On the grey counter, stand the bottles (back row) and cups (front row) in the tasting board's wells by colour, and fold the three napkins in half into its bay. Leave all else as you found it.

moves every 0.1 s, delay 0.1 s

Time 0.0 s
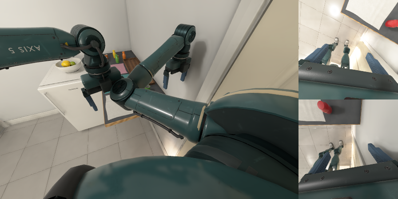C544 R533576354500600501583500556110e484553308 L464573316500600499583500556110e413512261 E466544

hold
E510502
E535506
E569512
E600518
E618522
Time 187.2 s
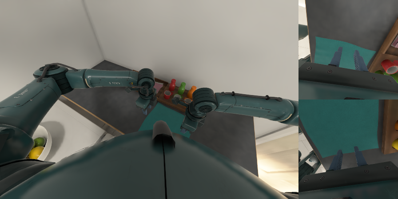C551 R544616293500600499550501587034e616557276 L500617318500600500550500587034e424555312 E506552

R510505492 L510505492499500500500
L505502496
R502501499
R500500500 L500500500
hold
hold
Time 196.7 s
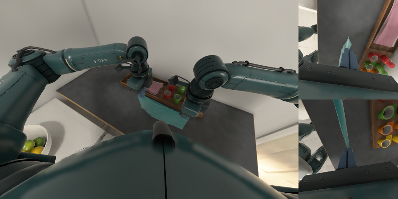C551 R536591297502600503550496587002e609546286 L492591325501600503550496587002e418543312 E506552

R478497519502500499500 L477498519503500499500
R478497519502500499500 L478498519502500499500
R478498519502500499500 L478498519502500499500
R478498519503500499500 L477498518502500499500
R477497519503500499500 L477497518503500498500
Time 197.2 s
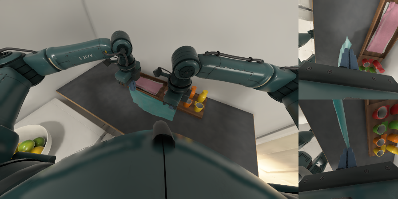C551 R525590308504600507550492586002e596545295 L481590335504600507550492586002e408543307 E506552

R477497519502500499500 L477497518
R478498519502500499500 L477498518502500499500
R478498519503500499500 L478498518502500499500
R478497519503500499500 L478498519503499499500
R478497519502500499500 L477497519503499499500
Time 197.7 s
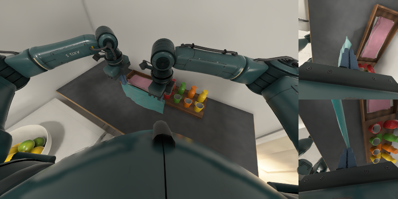C552 R513589318506599511550487586002e583543301 L469589344506599511549487586002e400542302 E506552

R478498519502500499500 L477497519503500499500
R479498520503500499500 L478498519503500498500
R480497521503500499500 L479498520503500498500
R483497524504500498500 L483498523504500498500
R488498526505500497500 L488497526505500498500
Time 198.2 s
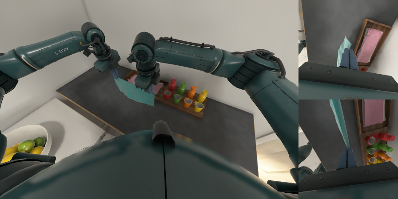C551 R502587328509598516549482585002e570541305 L457588354509598516549482585002e395542298 E506552

R495498528506500496500 L495498528506500497500
R501498530507500496500 L501498530507500496500
R507499530508500496500e497491500 L507499530508500496500
R511500529509500496500 L511499529509500495500
R514499528508500496500 L514499528509500495500
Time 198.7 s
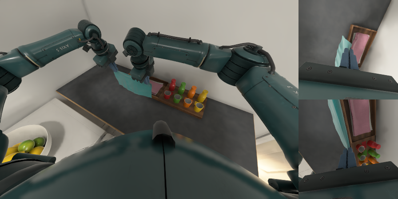C551 R500587343515595526548470583002e563538305 L455587369515595527547470583002e397543300 E506552

R514499528508500495500 L514499528508500495500
R514500528508500495500 L514500528508500496500
R514501528508500496500 L514500528508500496500
R514501527507500496500 L514500527508500496500
R515501527507500496500 L515501527507500496500
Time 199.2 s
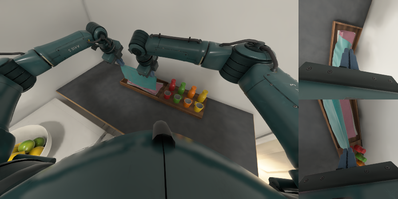C551 R507587358523589540544454577002e563536305 L462587384522589540544454577002e403545304 E506552

R514502527507500496500 L515503527507500496500
R515504527507500497500 L515503527506500496500
R514505526506500497500 L514504526506500497500
R515505526505500497500 L514504526506500497500
R515505526505500497500e497502500 L515505526506500497500
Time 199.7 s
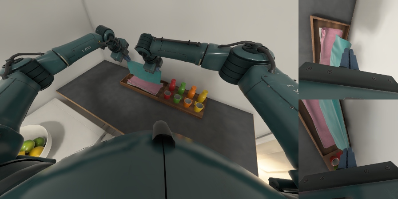C551 R515588372528582550541443571002e563537305 L470588398528582549541443571002e413548309 E506552

R514506525505500497500e496501500 L515505525505500497500
R512505522505500497500 L513505522505500497500e521502507
R510504518504500498500 L510504518504499498500
R508502513503500499500 L507502513503499499500
R506502509502500499500 L506503509502500499500
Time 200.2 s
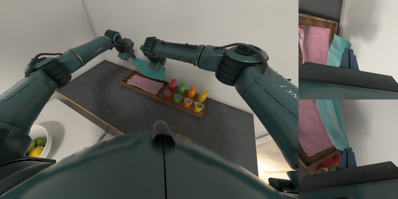C552 R521591385532576556538435566002e560538305 L477591410532576556538435566002e424549313 E506552

R503501505 L503501505
hold
hold
hold
hold
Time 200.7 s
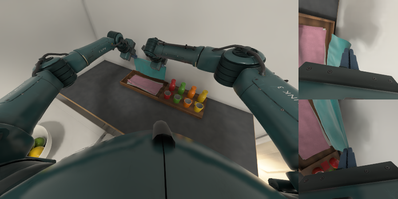C551 R523591387533575558537434565002e560539305 L479592413533575558537434565002e428550314 E506552

hold
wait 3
R500502501 L500502502
R501505502 L501504503
R502508503501500499500 L502507503
R502510504 L503509503501500500500
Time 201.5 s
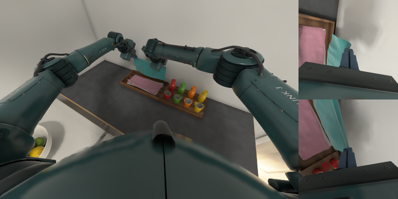C551 R523593388533575558537434565002e560539305 L479593414533575558537434565002e429550314 E506552

R501512503 L502512504
R501514503500501500500 L501514503501501499500
R501516500 L500515501500501499500
R498516497 L499515497
R496513493499500501500 L496513493499500501500
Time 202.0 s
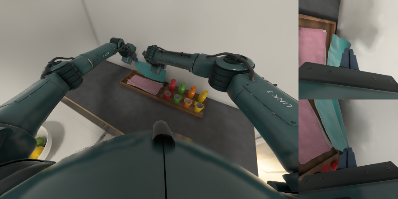C552 R524600389534574558538433564002e558543305 L479600415534574558537433564002e431553314 E506552

R494511490498500501500 L493511490498500502500
R493510488497500501500 L493510488497500502500
R493510488497500502500 L493511488497500501500
R494511489496500503500 L493512489496500502500
R494513489495500503500 L494513489495500503500
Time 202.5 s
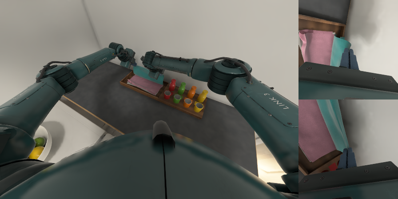C551 R521606383532577555539437567002e558546305 L476606409532577555539437567002e426555312 E506552

R494514490495500503500 L495514490495500503500
R494514490495500503500 L494514490495500503500
R494514490495500503500 L493514490494500503500
R494514490494500503500 L494514490494500503500
R494514490494500503500 L495514490495500503500
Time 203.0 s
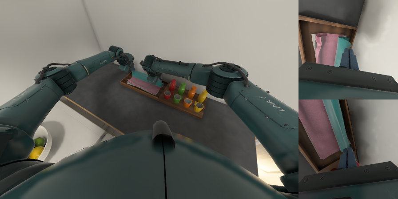C551 R517613378527584547542445572002e558550304 L473613404527584547542446573002e425557312 E506552

R495514490495500503500 L495514490495500503500
R494514490495500503500 L494514490494500503500
R494514490494500503500 L494514490494500503500
R494514490494500504500 L494514490494500504500
R495515490493500504500 L494515490493500504500
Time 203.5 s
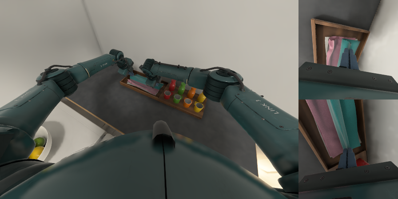C551 R514620373523590538545456577002e557554303 L470620398523590538545456578002e425558311 E506552

R495515491493500504500 L495515490493500504500
R494514490492499504500 L495514490493500505500
R493512488492499505500e498504500 L494511489492500505500
R492508487492500505500e500501499 L492508487492500505500
R493505488494500504500 L492505487493500504500
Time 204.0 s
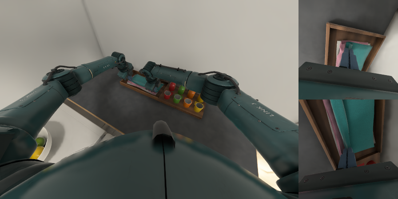C551 R511627367515595526548470583002e556557303 L467627393515595526548470583002e428559312 E506552

R493503488495500503500 L493503489495500503500
R496502491496500502500 L495501492496500502500
R497501494497500502500 L497501494497500501500
R498500497498500501500 L498500497498500501500
hold
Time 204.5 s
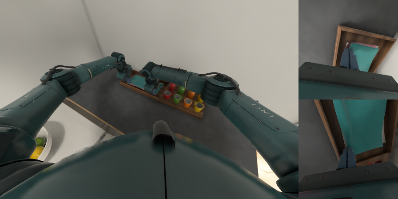C551 R508628362510598519549479585002e557558302 L464628388511598518549479585002e427559312 E506552

hold
hold
hold
R500500500500500500512 L500500500500500500512
hold
hold
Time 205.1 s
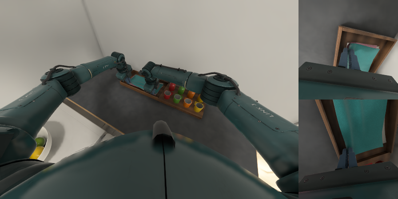C551 R508628362511598518549479585009e556558302 L464628388510598518549479585011e427558312 E506552

hold
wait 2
R500498500 L500498499
R500496499 L500496499
R500493499 L499493499
R500491499 L499491499
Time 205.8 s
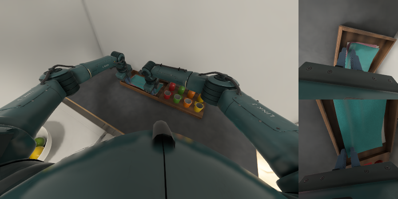C551 R508627362511598518549479585014e557558302 L464627388510598518549479585014e427558312 E506552

R499488499 L499488498
R499485498 L499487498
R499484498 L499486497
R498485497 L499485497
R498486496 L498485496
